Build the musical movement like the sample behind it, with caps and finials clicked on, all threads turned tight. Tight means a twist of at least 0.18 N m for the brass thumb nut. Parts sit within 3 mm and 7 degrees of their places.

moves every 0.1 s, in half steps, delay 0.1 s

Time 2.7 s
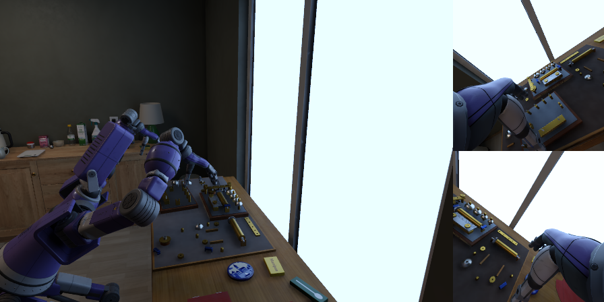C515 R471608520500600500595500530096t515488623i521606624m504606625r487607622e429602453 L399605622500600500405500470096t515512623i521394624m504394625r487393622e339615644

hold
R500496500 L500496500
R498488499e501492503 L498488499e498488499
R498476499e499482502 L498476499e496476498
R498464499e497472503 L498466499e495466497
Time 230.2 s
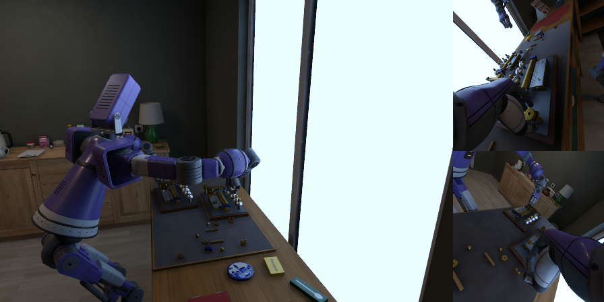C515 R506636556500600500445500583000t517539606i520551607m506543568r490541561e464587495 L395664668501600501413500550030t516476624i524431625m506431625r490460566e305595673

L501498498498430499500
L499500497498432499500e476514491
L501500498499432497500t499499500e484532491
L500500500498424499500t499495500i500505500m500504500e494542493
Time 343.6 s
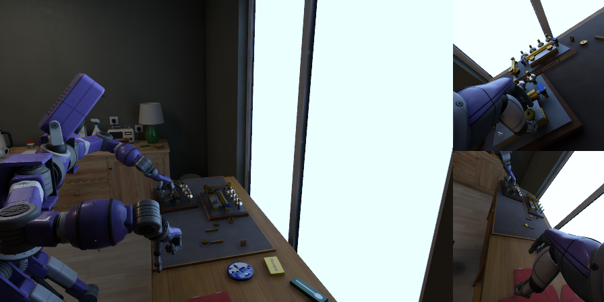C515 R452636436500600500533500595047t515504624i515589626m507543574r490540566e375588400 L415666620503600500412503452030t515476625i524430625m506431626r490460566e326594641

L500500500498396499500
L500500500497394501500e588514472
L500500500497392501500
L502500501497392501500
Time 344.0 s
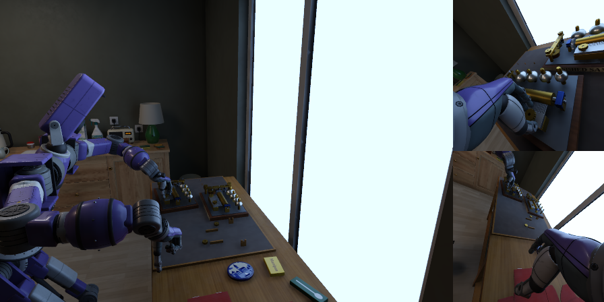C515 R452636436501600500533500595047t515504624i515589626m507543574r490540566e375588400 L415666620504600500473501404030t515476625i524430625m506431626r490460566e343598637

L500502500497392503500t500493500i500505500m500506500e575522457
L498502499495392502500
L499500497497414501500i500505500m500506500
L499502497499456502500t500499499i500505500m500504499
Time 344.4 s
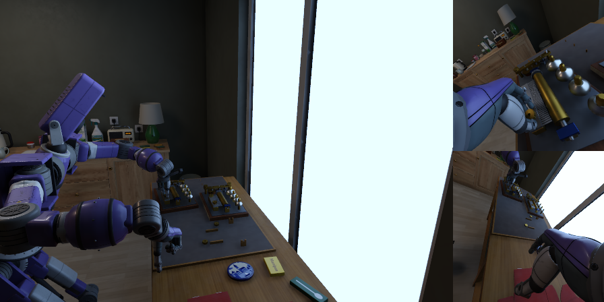C515 R452636436500600500533500595047t515504624i515589626m507543574r490540566e375588400 L415666620504600500549498413021t515472625i524435625m506435626r490460566e358602628

L500500500t501494498i500502499
L500500500500502500500t502488497i499503499m499505498r500500498
L500500500500510500500t502487497r500500497
L500500500500516500500i499503499m500505498
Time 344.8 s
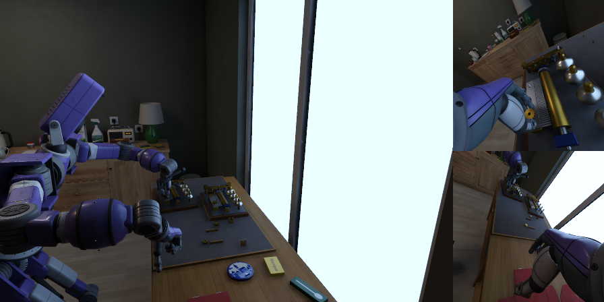C515 R452636436500600500533500595047t515504624i515589626m507543574r490540566e375588400 L415666620503600501557498418019t514470624i524436625m506436626r490460565e361604626

L499500502500534500500i499504499r500500497e485486513
L499500502502568501500t501490497r500500497
L499500502504594500500t500489497m500505498
L499500502504604500500t500487497i500505499m500506498r500499497
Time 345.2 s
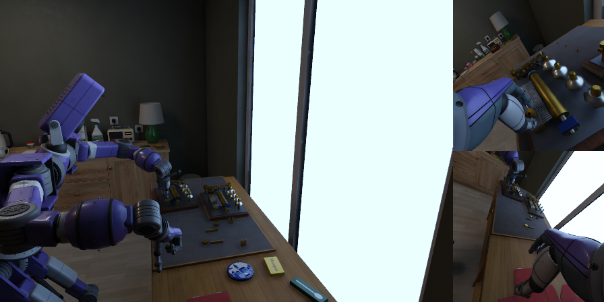C515 R452636436500600500533500595047t515504624i515589626m507543574r490540566e375588400 L415666620503600500522500402018t516470624i523436625m506437625r490460561e357602629

L502500501503604499500t500486496e427472539
L502500501502604501500t500485495i499506498m500506497r500499497
L500500500504604502500
L502500501503604499500r500499498
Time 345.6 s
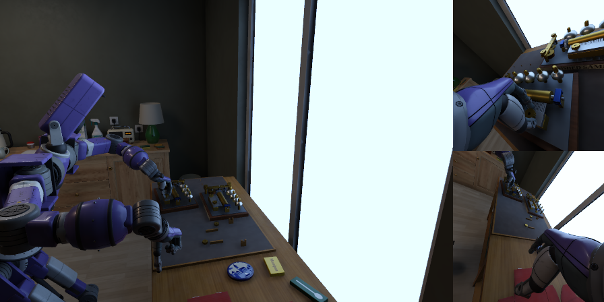C515 R452636436500600500533500595047t515504624i515589626m507543574r490540566e375588400 L415666620502600500446502416018t515469624i524437625m506437625r490458558e342597637

L502498501503602499500
L500498500503604499500
L500500500503594499500e457478507
L502500501501576498500
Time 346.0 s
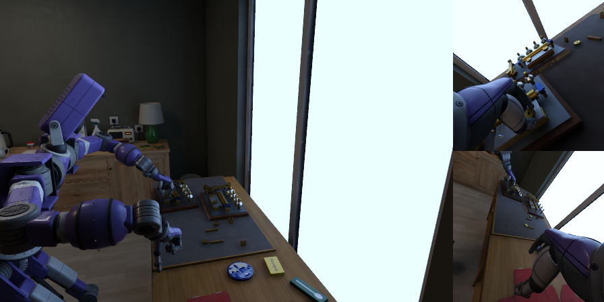C515 R452636436500600500533500595047t515504624i515589626m507543574r490540566e375588400 L415667620502600501403502476018t515469624i523436625m506436625r490458556e325594641

L502498501501562498500
L502498501501560498500
L502500501502558501500
L503500499503558499500
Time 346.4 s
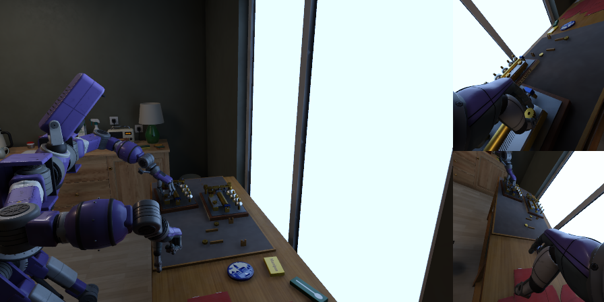C515 R452636436500600500533500595047t515504624i515589626m507543574r490540566e375588400 L415667620503600500403503524018t515469624i523436625m506436625r490458556e323591641

L503498499503558499500
L503498499502562501500
L503500499502574501500t499486496r500499499
L501500498502590501500
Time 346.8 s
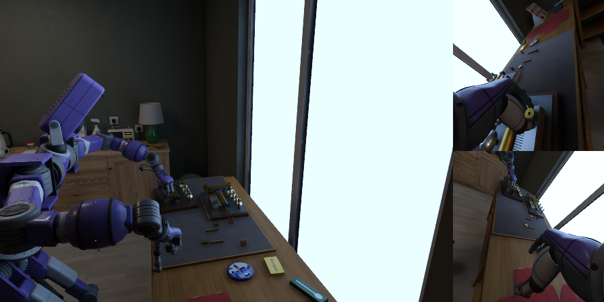C515 R452636436500600500533500595047t515504624i515589626m507543574r490540566e375588400 L415666620503600501423502564018t516469624i523436625m507437625r490458556e327592641

L501500498504598502500
L501500498504604502500
L501500498504606502500e599512462
L499500497504606502500
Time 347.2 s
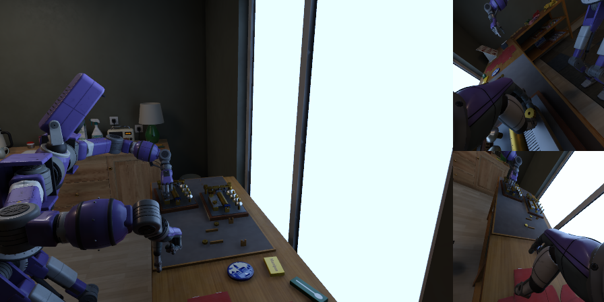C515 R452636436500600500533500595047t515504624i515589626m507543574r490540566e375588400 L415667620504600500486500599018t516469624i523436625m507437625r490457555e342597637

L499500497505606503500
L499500497505606503500t498487496e586500447
L499498497505606503500
L499498497505600503500
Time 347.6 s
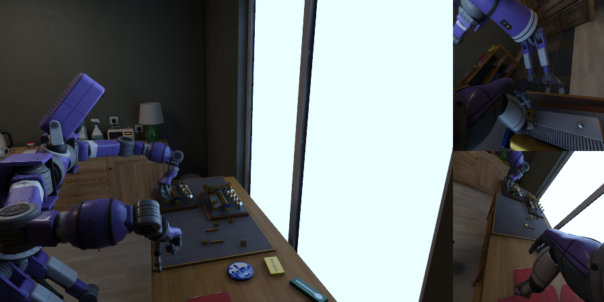C515 R452636436500600500533500595047t515504624i515589626m507543574r490540566e375588400 L415666620505600500560497580018t516469624i523436625m507437625r490457555e361598627

L499498497505568504500
L498498499503528503500
hold
hold
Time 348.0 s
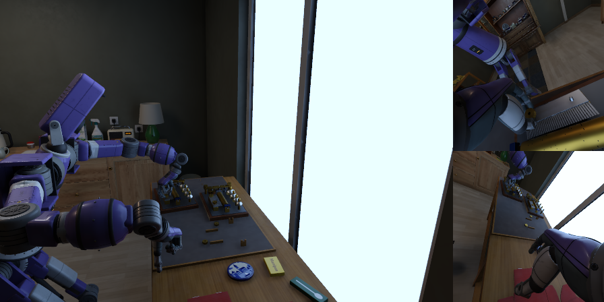C515 R452636436500600500533500595047t515504624i515589626m507543574r490540566e375588400 L415666620504600500586497551018t515469624i523436625m507437625r490457555e369598621

Lt497491498i500504499m500504499
Lt497490497
Lt499494498i500502499m500503499
L500500500500498500500t501499500i499500500m500501500
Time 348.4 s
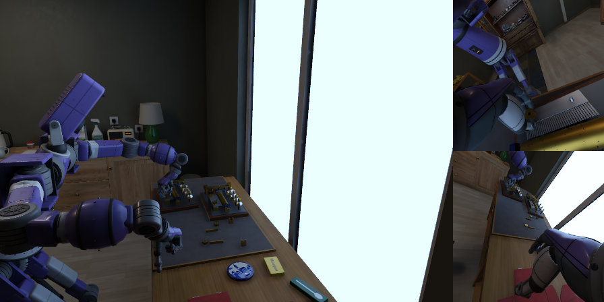C515 R452636436500600500533500595047t515504624i515589626m507543574r490540566e375588400 L415666620503600500586497551018t514470624i524437625m507437625r490457555e369598621

Lt501500500i499499500m500499500
L499500497500496500500t501501500i500498500m500498500
L500500500500492500500t500501499i500497500m500498499
L500500500500486500500t500502499i500497500m500497499
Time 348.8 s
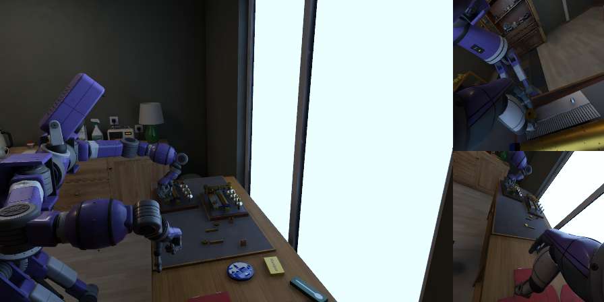C515 R452636436500600500533500595047t515504624i515589626m507543574r490540566e375588400 L415666620503600500585497553022t515472625i524435625m507435625r490457555e369598621

L500500500500464500500t500503500m500497500e488496512
L500500500498430499500t500502500
L499500502496406498500t500502500r500502503
L497500501496398500500t500501500i500499500m500499500r500501505
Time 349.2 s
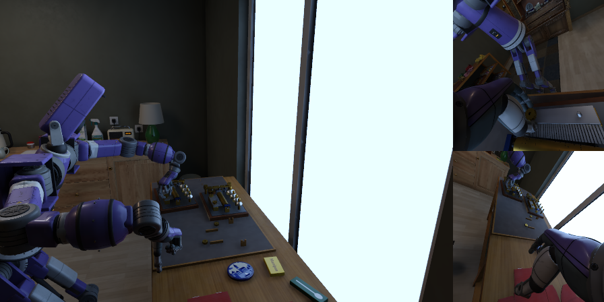C515 R452636436500600500533500595047t515504624i515589626m507543574r490540566e375588400 L416666620503600501559497581027t515474624i523432625m507432625r490457555e365598624

L497500501496396500500r500501505e413494550
L500498500496396498500r500501506
L500498500495396497500r500501505
L500500500495396497500r500501504e407484534
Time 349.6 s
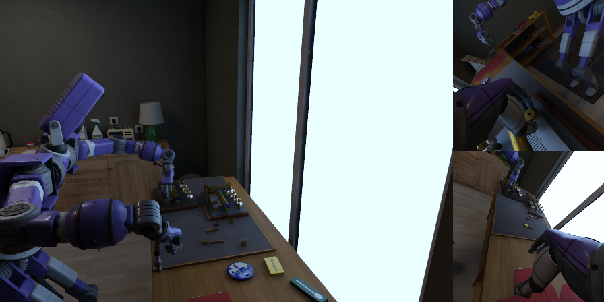C515 R452636436500600500533500595047t515504624i515589626m507543574r490540566e375588400 L415666620503600501485499599029t515475624i523431625m507431625r490459562e348597635

L500500500496400498500r500501503
L498500499496410498500
L498500499496416498500
L500498500497426497500
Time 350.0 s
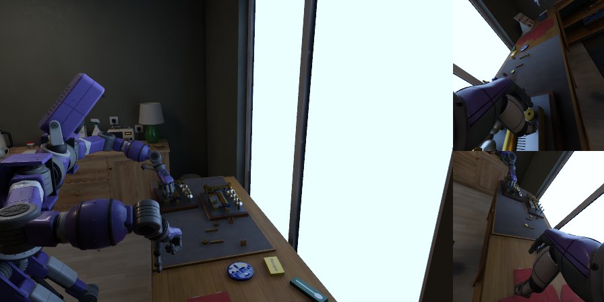C515 R452636436500600500533500595047t515504624i515589626m507543574r490540566e375588400 L415667620502600501424501565029t515475624i523431625m507431625r490460566e330594640

L501498498497436497500
L499500497496440498500
L499500497497440501500
L500500500497438501500
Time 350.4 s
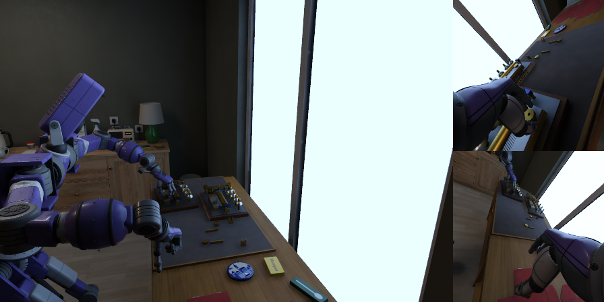C515 R452636436500600500533500595047t515504624i515589626m507543574r490540566e375588400 L415666620503600500402503522029t515475624i523431625m507431625r490460566e323592641

L502500501498434499500
L501500503498430499500
L502498501498416499500
L502498501496402498500e554510492
